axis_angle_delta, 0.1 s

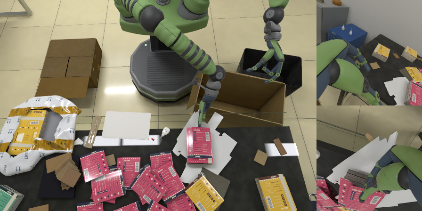R 760 166 69, 95 -29 -14, -13 4 -99, 3, tips 17 27 146, 15 58 144, 6 33 80. L 598 412 236, 54 -55 -64, -71 -70 0, 48, tips 15 4 144, 15 -85 144, 7 -33 81. Camera 1098 14 1035, -42 -5 -91, 0 100 -5

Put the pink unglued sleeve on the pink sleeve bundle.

right position: 1.6 -0.3 0.0; rotation: -0.08 0.31 -0.95 0.1; gripper: 0.4; thumb: -0.1 -0.3 -0.1; index: 0.0 0.0 0.0; middle: 0.0 0.1 0.1
left position: 0.0 0.0 0.0; rotation: 0.98 0.01 0.20 0.1; gripper: 4.9; thumb: -0.1 0.1 0.0; index: 0.0 0.0 0.0; middle: 0.0 -0.1 0.0
